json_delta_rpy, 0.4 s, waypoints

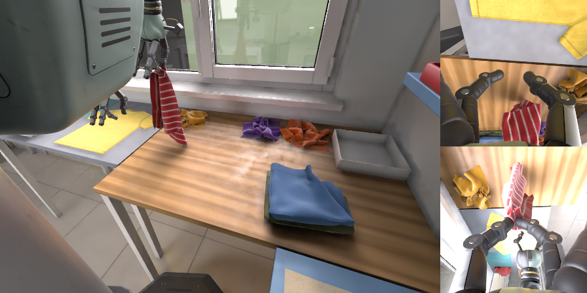R 510 -2 328, 11 9 -99, -95 29 -8, 0, tips 0 -8 144, 23 103 129, 0 9 146, -23 102 130. L 544 220 147, -3 -10 -99, 96 -29 0, 28, tips 0 24 145, 23 -102 129, 0 -22 146, -23 -103 129. Base. Camera -160 -244 482, 81 8 -58, 6 -100 -5

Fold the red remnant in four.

{"right": {"position": {"x": -10.0, "y": -40.6, "z": -28.4}, "rotation": {"roll": -0.3, "pitch": 2.7, "yaw": 0.0}, "thumb": {"thumb_x": 0.0, "thumb_y": 4.1, "thumb_z": -1.6}, "index": {"index_x": 0.0, "index_y": -0.1, "index_z": 0.1}, "middle": {"middle_x": 0.0, "middle_y": -6.1, "middle_z": -2.3}, "ring": {"ring_x": 0.0, "ring_y": 0.1, "ring_z": 0.1}}, "left": {"position": {"x": -1.4, "y": -6.7, "z": -2.0}, "rotation": {"roll": 0.1, "pitch": 0.0, "yaw": 0.0}, "grip": 0.22, "thumb": {"thumb_x": 0.0, "thumb_y": 0.1, "thumb_z": 0.0}, "index": {"index_x": 0.0, "index_y": 0.6, "index_z": -0.3}, "middle": {"middle_x": 0.0, "middle_y": -0.1, "middle_z": -0.1}, "ring": {"ring_x": 0.0, "ring_y": -0.3, "ring_z": -0.3}}}
